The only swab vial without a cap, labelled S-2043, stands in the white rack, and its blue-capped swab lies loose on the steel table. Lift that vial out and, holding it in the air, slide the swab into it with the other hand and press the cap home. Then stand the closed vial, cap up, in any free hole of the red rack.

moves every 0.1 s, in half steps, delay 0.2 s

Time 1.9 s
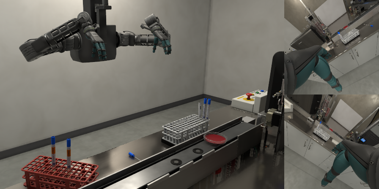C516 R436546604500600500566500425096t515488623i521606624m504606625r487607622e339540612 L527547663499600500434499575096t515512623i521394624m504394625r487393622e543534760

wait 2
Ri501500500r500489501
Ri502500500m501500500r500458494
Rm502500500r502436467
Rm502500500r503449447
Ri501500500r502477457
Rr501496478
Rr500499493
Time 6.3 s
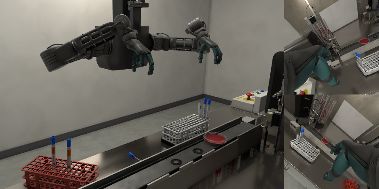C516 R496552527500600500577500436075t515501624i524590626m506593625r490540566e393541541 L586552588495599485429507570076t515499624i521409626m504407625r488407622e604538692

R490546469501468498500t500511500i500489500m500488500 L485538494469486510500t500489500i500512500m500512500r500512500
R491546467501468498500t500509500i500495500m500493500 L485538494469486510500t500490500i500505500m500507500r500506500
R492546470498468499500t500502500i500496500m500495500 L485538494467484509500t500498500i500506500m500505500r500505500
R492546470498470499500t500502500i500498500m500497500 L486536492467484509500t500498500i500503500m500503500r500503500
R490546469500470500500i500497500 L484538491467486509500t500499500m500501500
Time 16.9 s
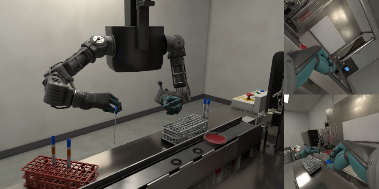C516 R468578475554564554583466457007t515534624i524556625m506557625r490543556e397562542 L518585495449499414414506551000t515459624i521449626m504450625r488449622e560609630

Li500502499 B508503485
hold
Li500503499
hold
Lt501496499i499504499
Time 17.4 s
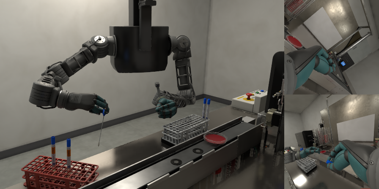C516 R460579472558564550580466451007t515534624i524556625m506557625r490543556e393562544 L511585488442499418418506558000t515459624i521449626m504450625r488449622e564609616

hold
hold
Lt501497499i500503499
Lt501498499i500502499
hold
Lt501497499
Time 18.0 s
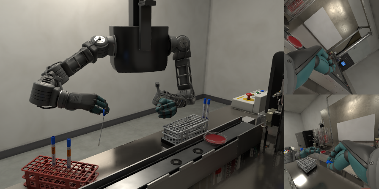C516 R460579472558564550580466451007t515534624i524556625m506557625r490543556e393562544 L511585488442499418418506558000t515459624i521450626m504450625r488449622e564609616

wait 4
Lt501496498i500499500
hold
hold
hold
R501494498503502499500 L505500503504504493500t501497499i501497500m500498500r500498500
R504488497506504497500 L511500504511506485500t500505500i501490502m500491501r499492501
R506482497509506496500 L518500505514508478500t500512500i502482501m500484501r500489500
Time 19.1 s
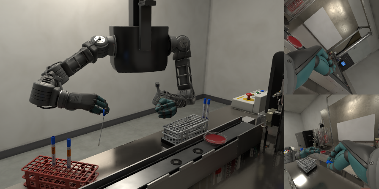C516 R460578472558564550580466451007t515534624i524556625m506557625r490543556e393562544 L511585488442500419419506558000t514461624i521451625m504451625r488449622e564609616

R506480497512506495500 L522502506519510474500t500514500i501481501m500484500r500485500
R506476497513506493500 L521502507521512471500i500485500e581466474
R509474496514508492500 L521502507521514471500i499493499r500493500
R509472496516510493500 L523502508521514471500t501501500
R507470495517510494500 L521502507521514471500i499501499
